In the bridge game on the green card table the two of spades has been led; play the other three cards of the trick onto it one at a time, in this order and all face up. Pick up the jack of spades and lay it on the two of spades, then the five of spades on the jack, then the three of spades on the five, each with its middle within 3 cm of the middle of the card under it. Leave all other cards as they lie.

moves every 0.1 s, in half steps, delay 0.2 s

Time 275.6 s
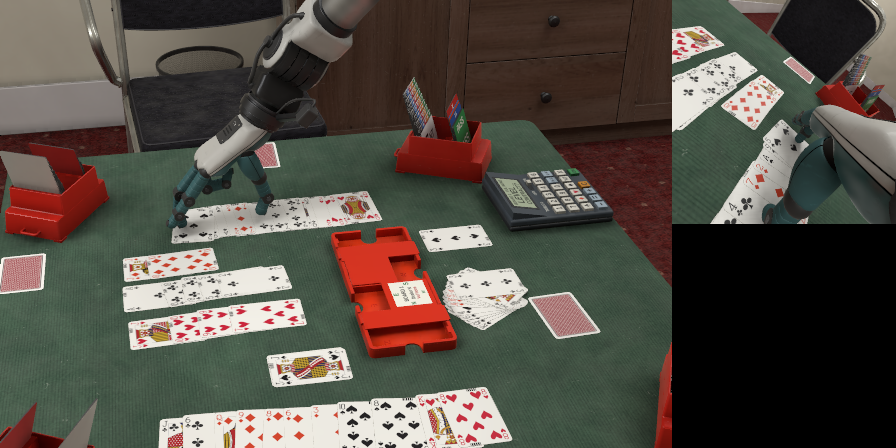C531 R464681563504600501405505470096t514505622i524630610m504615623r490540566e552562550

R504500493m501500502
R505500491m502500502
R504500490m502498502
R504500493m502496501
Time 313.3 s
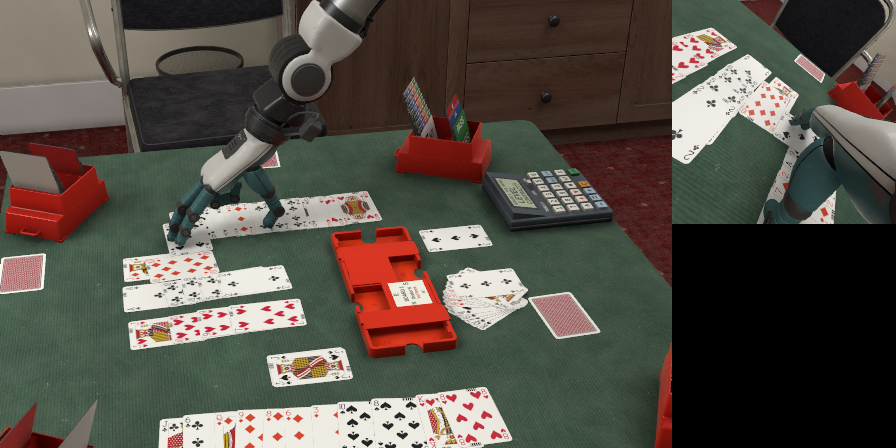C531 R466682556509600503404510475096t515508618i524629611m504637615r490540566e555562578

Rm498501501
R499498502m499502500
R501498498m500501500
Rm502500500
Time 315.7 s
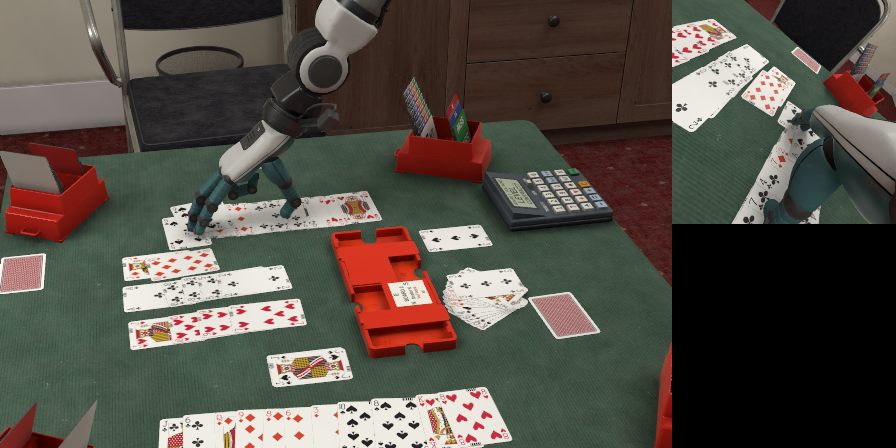C531 R473682562509600503404510475096t515508618i524629611m504636616r490540566e558557582

R503494500m498500500
R503488500m498502497
R501478496m499505494
R498466490m501504495
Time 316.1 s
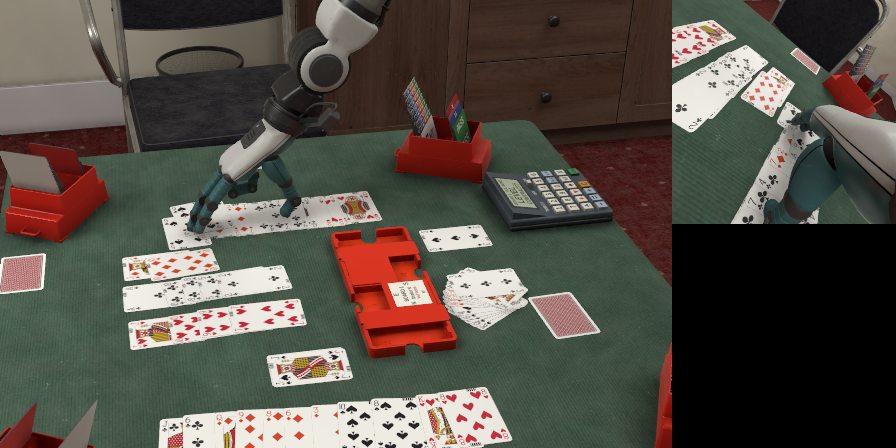C531 R473681562509600503404510475096t515508618i524629611m503637617r490540566e558556582

R493456483m501501499
R490454481m501498502
R492468488
R497486495
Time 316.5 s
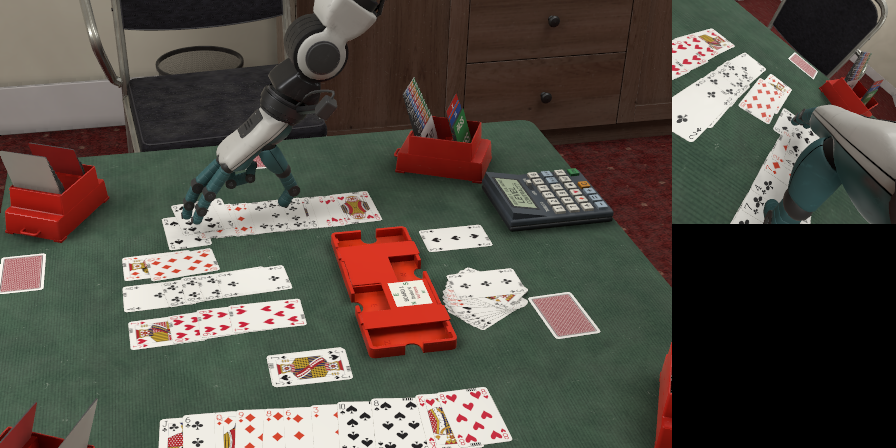C531 R472673559510599503404510475096t515508618i524629611m503639613r490540566e560552581

hold
hold
hold
R503496500
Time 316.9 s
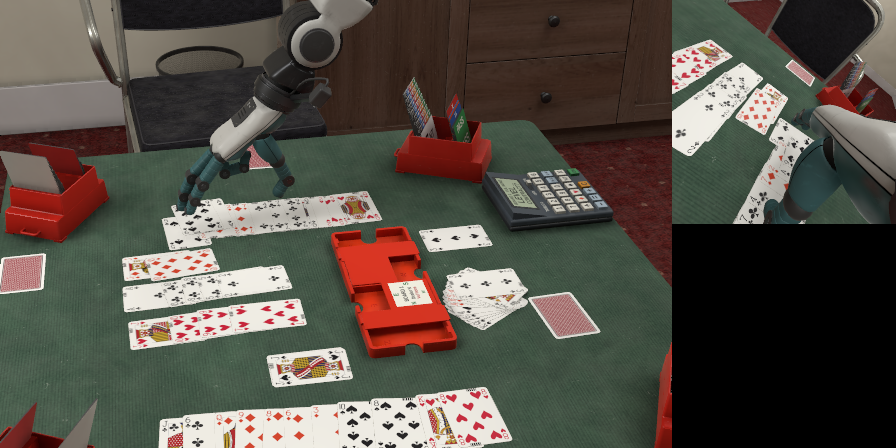C531 R471672559510599503404511475096t515508618i524629611m504638614r490540566e560552581

Ri502508493m501510492
hold
Ri501507494m501509493
Rm500505496
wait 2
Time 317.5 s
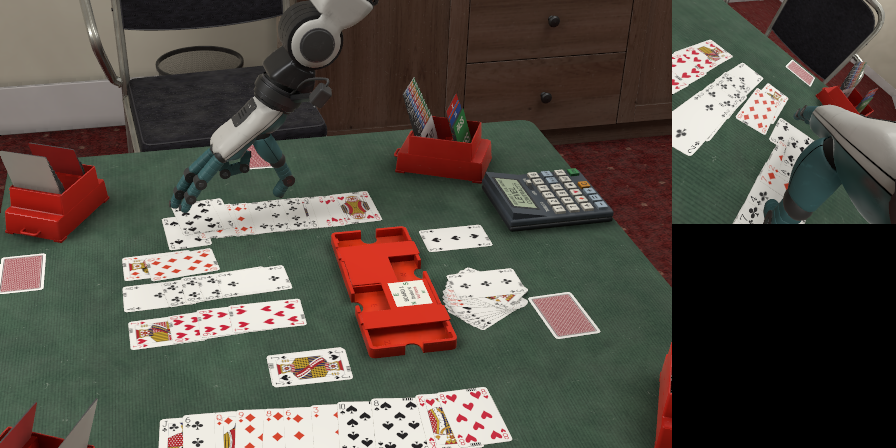C531 R471672559510599503404511475096t515508618i526637604m504649606r490540566e560552581

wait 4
R505506494501500498500
R506516490501500496500
R509528484501500496500
R509532484501500496500
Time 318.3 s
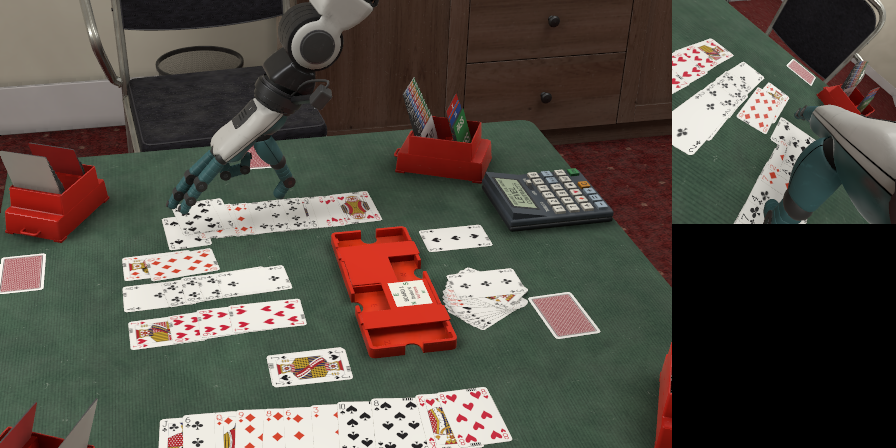C531 R472674558512599503404512475096t515508618i526637604m504651605r490540566e559553580

R509528484502500494500
R508520488501500496500
R505516494
R504512498
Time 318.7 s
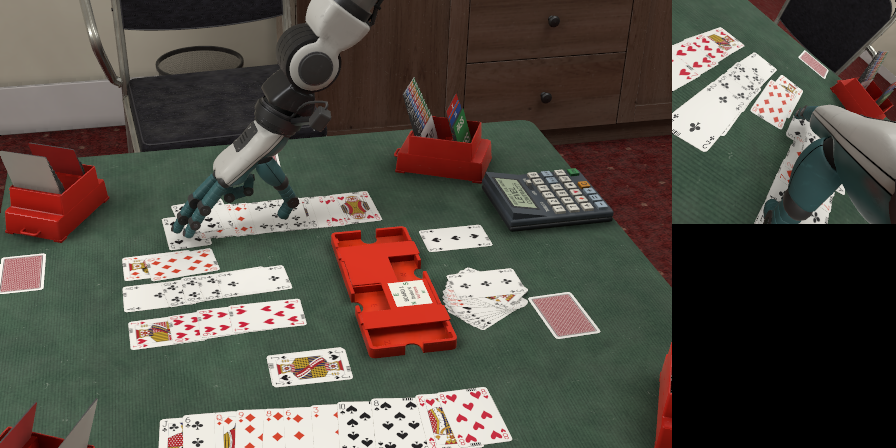C531 R473681555515599504404516475096t515508618i526637604m504651605r490540566e557556577

R501508498
R501504498
R498500499
R496500499
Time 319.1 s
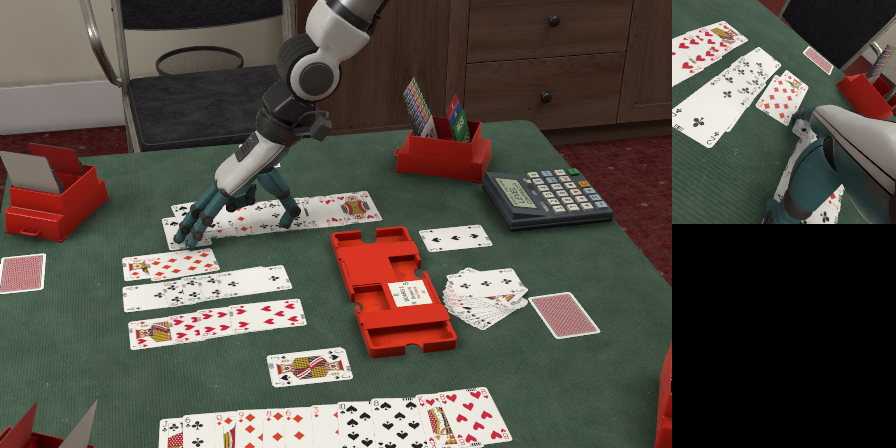C531 R473683555515599504404515475096t515508618i526637604m504651604r490540566e556558576

R489498498m500499501
R484498497m500498502
R481498497m500497503
R479498497
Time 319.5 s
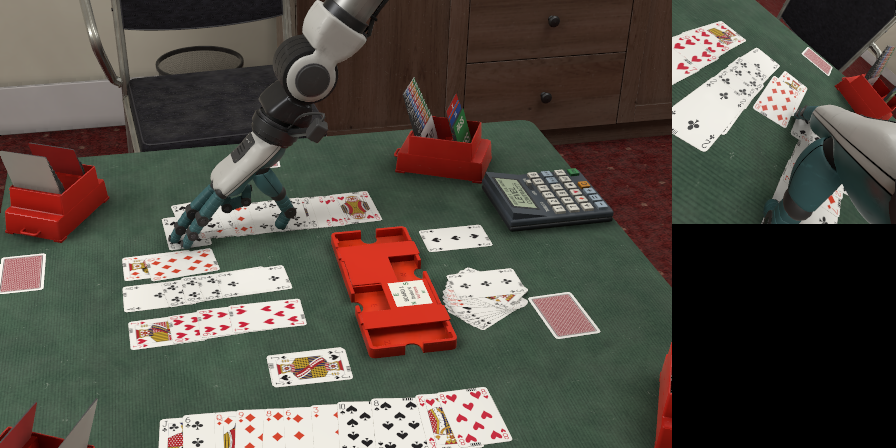C531 R470683555515599504404515475096t515508618i526637604m504651604r490540566e555560576

R477498499m500497503
R479498497m499498502
R489500498m499500501
R497500497m498501499
